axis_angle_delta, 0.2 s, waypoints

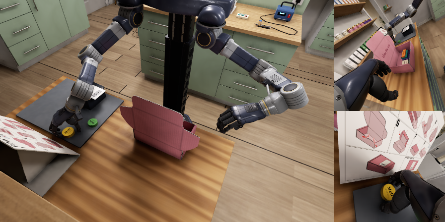R 668 -194 884, 0 0 -100, 69 -72 0, 68, tips 15 5 124, 21 88 126, 4 89 125, -13 89 121, -28 91 109. L 426 433 1022, 13 -23 -96, -46 85 -26, 58, tips 15 -10 125, 21 -83 125, 4 -84 125, -13 -84 121, -28 -86 109. Base. Camera 968 405 1609, -63 -27 -73, -43 90 4

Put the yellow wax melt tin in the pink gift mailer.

right position: 0.0 0.0 0.0; rotation: -0.08 -0.06 0.99 0.8; gripper: 5.8; thumb: 0.0 0.6 0.0; index: 0.0 -0.5 0.0; middle: 0.0 -0.6 0.0; ring: 0.0 -0.7 0.0; little: 0.0 -0.8 0.0
left position: 0.0 0.0 0.0; gripper: 5.8; thumb: 0.0 -0.1 0.0; index: 0.0 0.0 0.0; middle: 0.0 0.0 0.0; ring: 0.0 0.0 0.0; little: 0.1 0.0 0.1
base: 0.0 0.0 0.0
